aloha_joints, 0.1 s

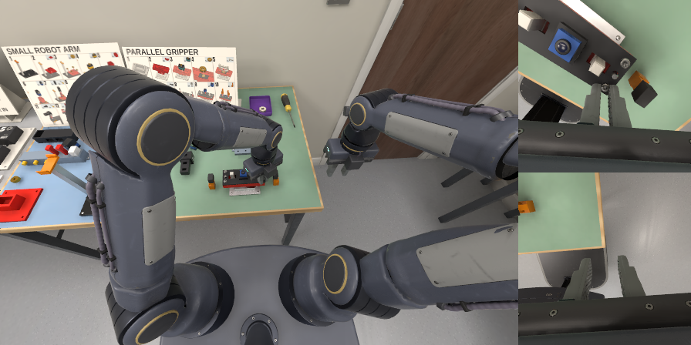R joints 14 1 18 119 -23 62 15, 337 -249 172, 0 0 -100, 0 -100 0, 32. L joints -51 44 -17 102 -6 47 72, 382 -42 77, 0 0 -100, 51 -86 0, 9. Torso joints 431. Base. Head -4 58. Camera 40 -6 670, 53 -4 -85, -7 -100 0
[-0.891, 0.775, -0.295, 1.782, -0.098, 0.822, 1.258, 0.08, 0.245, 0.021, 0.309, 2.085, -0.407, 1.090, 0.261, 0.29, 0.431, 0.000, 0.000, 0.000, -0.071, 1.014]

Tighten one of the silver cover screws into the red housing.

[-0.787, 0.753, -0.162, 1.791, -0.223, 0.830, 0.841, 0.06, 0.245, 0.021, 0.309, 2.085, -0.408, 1.091, 0.261, 0.29, 0.431, 0.000, 0.000, 0.000, -0.072, 1.013]
